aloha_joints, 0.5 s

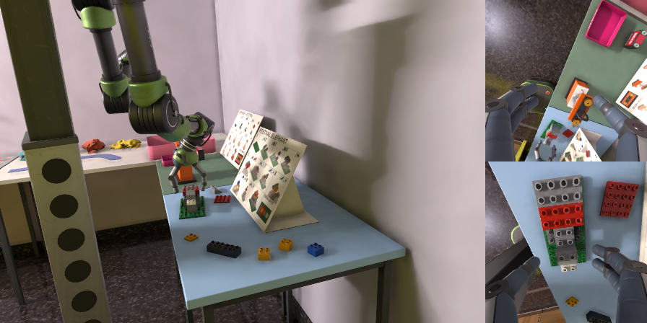R joints -47 4 79 35 -98 72, 287 86 92, 1 -6 -100, 92 -40 3, 79, tips 0 -49 146, 12 47 147, -12 47 147. L joints 66 13 113 35 -102 134, 324 613 363, 0 0 -100, 100 8 0, 84, tips 0 51 146, 12 -50 147, -12 -50 147. Torso joints 830. Base. Camera -111 -1032 492, 47 84 -26, 86 -50 -6
[1.151, 0.232, 1.972, 0.616, -1.775, 2.330, 0.66, 0.000, 0.051, 0.146, 0.012, -0.050, 0.147, -0.012, -0.050, 0.147, -0.825, 0.062, 1.376, 0.613, -1.702, 1.251, 0.62, 0.000, -0.049, 0.146, 0.012, 0.047, 0.147, -0.012, 0.047, 0.147, 0.830, 0.000, 0.000, 0.000]

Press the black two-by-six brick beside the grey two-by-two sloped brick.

[1.151, 0.231, 1.974, 0.616, -1.775, 2.331, 0.67, 0.000, 0.051, 0.145, 0.012, -0.050, 0.147, -0.012, -0.050, 0.147, -0.806, -0.133, 1.681, 0.475, -1.784, 0.837, 0.92, 0.000, -0.066, 0.146, 0.012, 0.066, 0.146, -0.012, 0.066, 0.147, 0.830, 0.000, 0.000, 0.000]
